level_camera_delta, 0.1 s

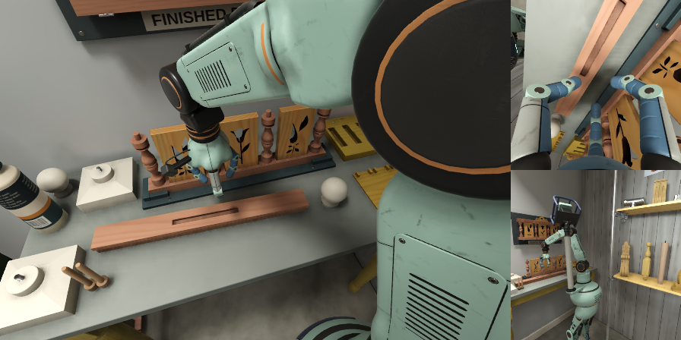R -89 445 353, 4 100 2, -22 -1 97, 51, tips 0 -33 147, 29 17 147, -29 17 147. Base. Head -17 49. Camera 560, 0 75 66, 100 0 0

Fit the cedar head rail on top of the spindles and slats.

R471535485498501504499t500499500i500500500m500500500 B500500500
